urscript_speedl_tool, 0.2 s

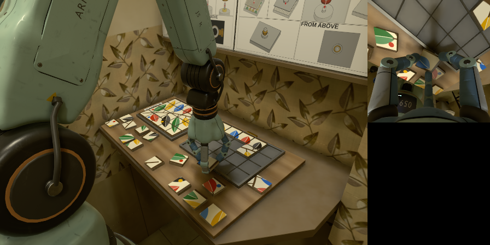R 26 439 522, 1 100 2, 75 1 -66, 45, tips 0 -29 145, 28 15 146, -28 15 146. Base. Camera 1294, -5 51 86, 100 9 0

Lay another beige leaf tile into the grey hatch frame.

speedl(in_tool([0.175, 0.115, -0.045, 0.02, 0.14, -1.48]), a=5)
rq_move(200)
set_thumb([0.000, 0.000, 0.000])
set_index([0.000, 0.000, 0.000])
set_middle([0.000, 0.000, 0.000])
set_base([0.000, 0.000, 0.00])
